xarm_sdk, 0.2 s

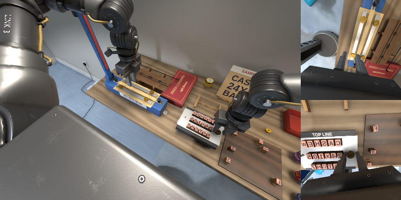R 470 -116 89, 0 0 -100, 17 -98 0, 30. L 431 330 208, 0 0 -100, 100 -1 0, 27. Base. Camera 114 38 619, 52 31 -80, 51 -86 0
right.set_servo_cartesian([469.9, -115.7, 88.9, 179.8, 0.1, 10.0])
right.set_gripper_position(232)
left.set_servo_cartesian([430.7, 330.3, 208.3, 179.9, 0.0, 89.2])
left.set_gripper_position(210)
base.move(0.0, 0.0, 0.0)

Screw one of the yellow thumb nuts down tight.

right.set_servo_cartesian([470.1, -115.2, 89.5, 179.9, -0.1, 41.2])
left.set_servo_cartesian([430.5, 330.3, 208.5, 179.9, 0.0, 89.2])
